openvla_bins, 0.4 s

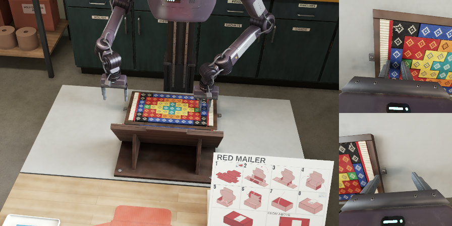R -257 -73 1838, -2 76 65, -100 -7 5, 91. L 165 -22 1843, -3 76 65, -100 -7 4, 29. Base. Camera 1204, 2 -76 -65

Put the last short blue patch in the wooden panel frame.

128 128 128 128 128 128 210 128 128 128 128 128 128 102 128 128 128
